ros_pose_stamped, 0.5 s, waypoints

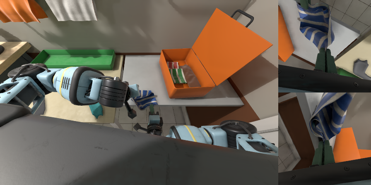R 410 -25 802, 95 15 -28, 27 6 96, 2. L 424 89 904, 55 -8 -83, -25 94 -25, 2. Base. Head 9 57. Camera 182 11 1300, 53 9 -84, 16 -99 0
right_pose: {position: {x: 0.4097, y: -0.0249, z: 0.8017}, orientation: {x: 0.514, y: 0.612, z: 0.452, w: 0.396}}
right_gripper: {position: 0.0023}
left_pose: {position: {x: 0.4237, y: 0.0891, z: 0.9037}, orientation: {x: -0.157, y: 0.945, z: -0.088, w: 0.275}}
left_gripper: {position: 0.0019}
base: {forward: 0.0000, left: 0.0000, turn_left: 0.000}
head: {pan: 0.160, tilt: 0.999}

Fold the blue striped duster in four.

right_pose: {position: {x: 0.4129, y: -0.0285, z: 0.8313}, orientation: {x: 0.538, y: 0.644, z: 0.408, w: 0.359}}
right_gripper: {position: 0.0001}
left_pose: {position: {x: 0.4191, y: 0.0982, z: 0.9259}, orientation: {x: -0.289, y: 0.922, z: -0.106, w: 0.236}}
left_gripper: {position: 0.0000}
base: {forward: 0.0002, left: 0.0000, turn_left: 0.000}
head: {pan: 0.160, tilt: 0.998}
